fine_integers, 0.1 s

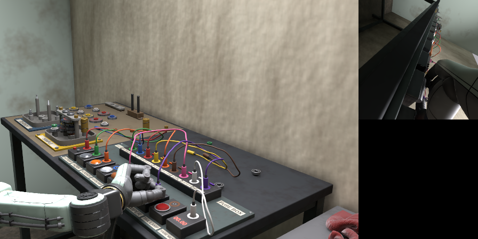R 325 -465 54, 80 -58 -18, 60 79 10, 0, tips 17 43 127, 24 70 131, 8 54 75, -13 52 67. Base. Camera -471 -829 476, 89 36 -27, 38 -93 2
32477,-46472,5366,6327,16505,-3817,0,1659,4298,12733,2420,6977,13129,813,5382,7535,-1343,5186,6728,0,0,0

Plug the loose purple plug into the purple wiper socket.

31573,-45853,6159,6300,16480,-3828,462,1759,3798,12733,2420,7477,13129,814,5300,7590,-1343,5186,6828,15,0,5
